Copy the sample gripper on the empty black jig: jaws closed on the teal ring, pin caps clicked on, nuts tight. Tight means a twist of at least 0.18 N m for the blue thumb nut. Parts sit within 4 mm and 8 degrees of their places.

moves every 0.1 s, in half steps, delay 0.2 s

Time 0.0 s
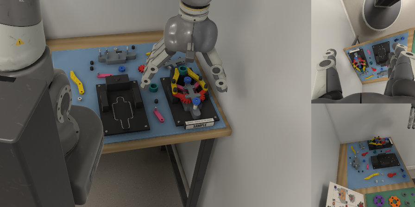C545 R524637407500600500401500515152t500408676i530590678m500590678r470590678e456516358

hold
R500504500
R500518500e500518500
R500534500e500536497
R500544500e500544500
R500550500e502542509
R500550500e500540507
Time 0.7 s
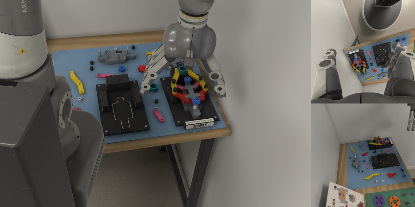C545 R524643407500600500401500515152t500408676i530590678m500590678r470590678e457519358

R500542500e500540500
R500538500e500540497
R500538500e499540498
R500534500e499540496
R500524500e497540487
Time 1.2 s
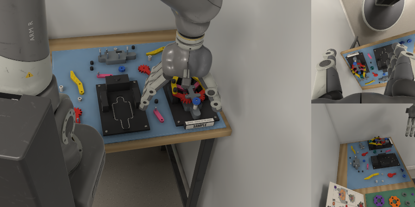C545 R524655407500600500401500515152t500408676i530590678m500590678r470590678e457531359

R500510500
hold
hold
hold
hold
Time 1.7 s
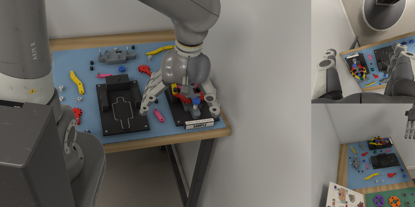C545 R524659407500600500401500515152t500408676i530590678m500590678r470590678e456538357

hold
Ri500507497r500507497
Ri500517491r500517491
Ri500523487r500523487
Ri500522486r500522486
Ri500516489r500516489
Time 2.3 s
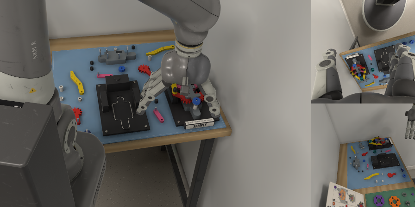C545 R524660407500600500401500515152t500408676i530601673m500590678r470601673e456538358

Ri500511492r500511492
Ri500507494r500507494
hold
R500498503t500505500i500502498m500495500r500502498
R495486514500504500500t500512500m500488500
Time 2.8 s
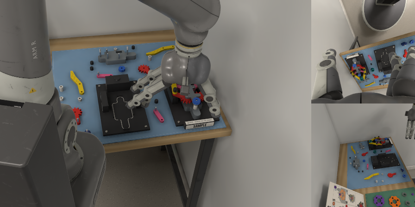C545 R524660407500600500401500515152t500407676i530623658m500590678r470623658e456538358

R489466531500510500500t500511500m500489500
R475434562500518500500t500510499m500490499
R464414591500526500500t500508499m500490499
R459426605500532500500t500507500m500489500
R457452609498532501500t500507500m500488500
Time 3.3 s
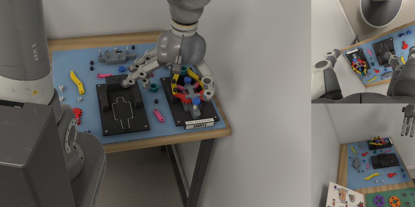C545 R520649417501600500403500525131t500421676i530625657m500575678r470625657e456538355

R459478610500532503500t500507500m500488500
R457494611501532502500t500507500m500488500
R456500610501532502500t500508499m500488500
R456502610503532500500t500508499m500488500
R457504609502532499500t500509500m500495500
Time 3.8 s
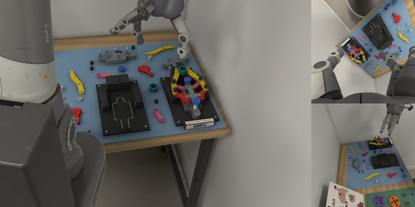C545 R509639448500600499416500554103t500431676i530625657m500557678r470625657e456538369

R457514609502532499500t500509500m500495500
R457546611503532500500t500510500m500496500
R459578610503532500500t500510500
R459600610503532500500t500510500m500498500
R457614609503532500500t500501500i500499501m500494499r500499501e479560617
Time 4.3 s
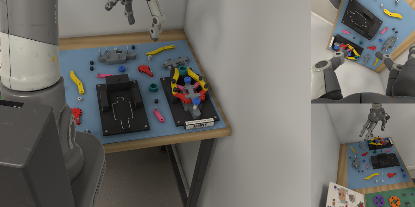C545 R497646478500600499437501578080t500444676i530625657m500547678r470625657e455543393

R459618607503532500500t500507499i500495504m500484497r500495504
R459618610504532499500t500502500i500500501m500498500r500500501
R460620609504532499500t500503500m500506501
R461618601504530499500
R471608578504522499500i500501499r500501499
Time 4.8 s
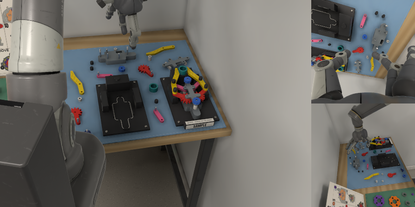C545 R485677508500600498465502593063t500451676i530623658m500538677r470623658e450561426

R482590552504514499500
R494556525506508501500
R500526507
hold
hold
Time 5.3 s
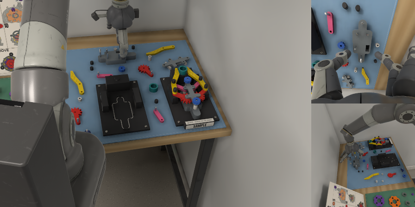C545 R479700524500600499480501598070t500452676i530625657m500545678r470625657e448582444

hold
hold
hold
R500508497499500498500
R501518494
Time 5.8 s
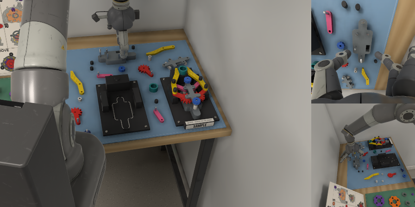C545 R480700523500600500480500598070t500452676i530625657m500545678r470625657e448582444

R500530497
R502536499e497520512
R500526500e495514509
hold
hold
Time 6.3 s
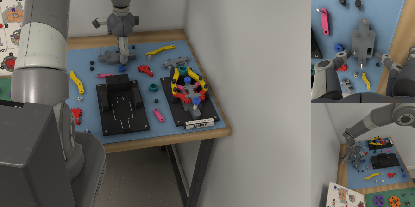C545 R480707523500600499480501598070t500452676i530625657m500545678r470625657e448585446

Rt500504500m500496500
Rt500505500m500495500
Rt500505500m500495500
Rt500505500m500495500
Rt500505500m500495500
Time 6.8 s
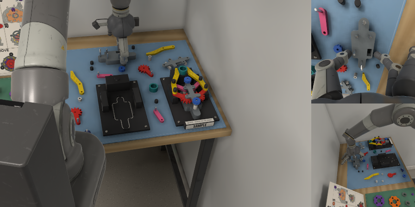C545 R480708523500600500480500598064t500455676i530625657m500542678r470625657e447585446

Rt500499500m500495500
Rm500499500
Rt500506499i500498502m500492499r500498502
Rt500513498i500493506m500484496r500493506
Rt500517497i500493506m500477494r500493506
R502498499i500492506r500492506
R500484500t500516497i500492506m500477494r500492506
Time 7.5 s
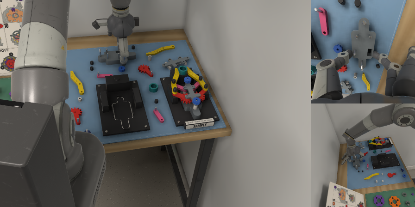C545 R480708523500600500480500598055t500458676i530623659m500537678r470623659e447585446

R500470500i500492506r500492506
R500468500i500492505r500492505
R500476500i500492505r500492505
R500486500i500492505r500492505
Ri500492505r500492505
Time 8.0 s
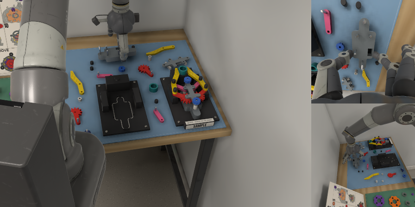C545 R480703523501600500480500598054t500460676i530610668m500536678r470610668e447583445

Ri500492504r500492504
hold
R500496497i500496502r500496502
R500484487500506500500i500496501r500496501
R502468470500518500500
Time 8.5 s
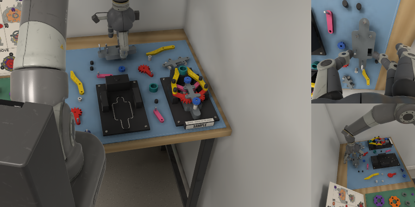C545 R480701523500600500480500598054t500460676i530598675m500536678r470598675e447582444

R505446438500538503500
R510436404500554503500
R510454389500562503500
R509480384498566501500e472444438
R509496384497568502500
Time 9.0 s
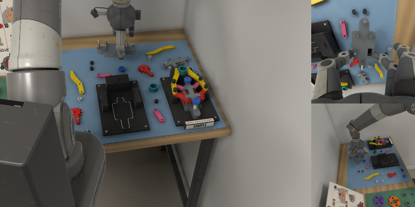C545 R481693513500600500501500600054t500460676i530594676m500536678r470594676e444569434

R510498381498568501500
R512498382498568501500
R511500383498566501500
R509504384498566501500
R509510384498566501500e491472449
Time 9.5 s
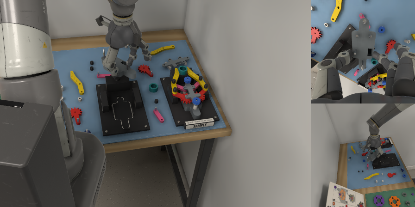C545 R484688477498600502566499575054t500460676i530594676m500536678r470594676e439555416

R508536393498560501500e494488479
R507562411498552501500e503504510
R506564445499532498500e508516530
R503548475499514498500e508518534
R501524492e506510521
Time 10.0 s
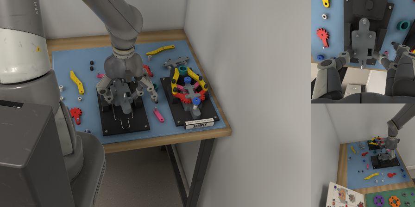C545 R486696448499600503597501526054t500460676i530594676m500536678r470594676e439549407

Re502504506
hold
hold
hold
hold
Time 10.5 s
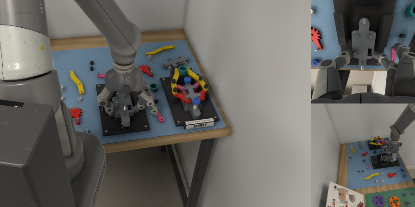C545 R486703444499600503598500519054t500460676i530594676m500536678r470594676e440552412

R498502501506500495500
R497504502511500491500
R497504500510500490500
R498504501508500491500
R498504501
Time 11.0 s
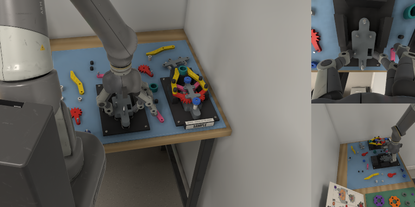C545 R486703445504600508598495519054t500460676i530594676m500536678r470594676e441551410

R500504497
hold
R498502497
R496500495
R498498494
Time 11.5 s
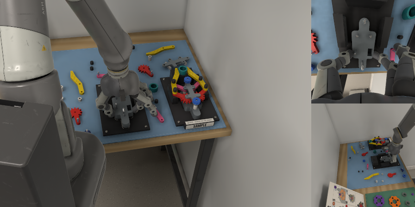C545 R486705445507599510598492519054t500460676i530594676m500536678r470594676e441550409

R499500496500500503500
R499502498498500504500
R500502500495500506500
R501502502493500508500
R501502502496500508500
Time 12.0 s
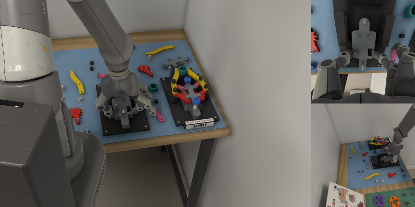C545 R485705444505599509598494519054t500460676i530594676m500537678r470594676e442550409

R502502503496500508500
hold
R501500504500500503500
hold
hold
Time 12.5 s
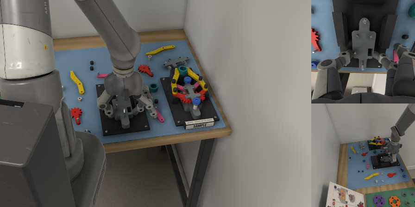C545 R486706444499600505598500520054t500460676i530594676m500537678r470594676e443552413

Rt500511498m500482496
R500500500500498500500t500504499m500494499
Rt500499500m500501500
Rt500498500m500502500
Rt500497500m500503500
Rt500496500m500504500
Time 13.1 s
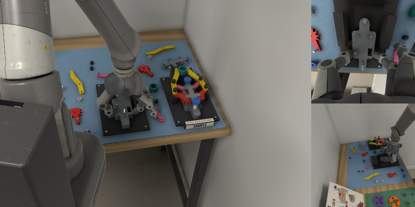C545 R486705444498600505598501520055t500459676i530594676m500538678r470594676e443552413

Rt500494500i500513493m500505500r500513493
Rt500496500i500522488r500522488
Rt500498500
Ri500513492r500513492
Ri500511492r500511492
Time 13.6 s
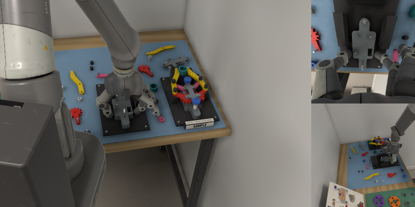C545 R486706444498600505598501520067t500453676i530610668m500544678r470610668e443552413

hold
R500498500i500505495r500505495
R500488500i500502498r500502498
R501470502t500504500m500496500
R502438506t500512500m500488500
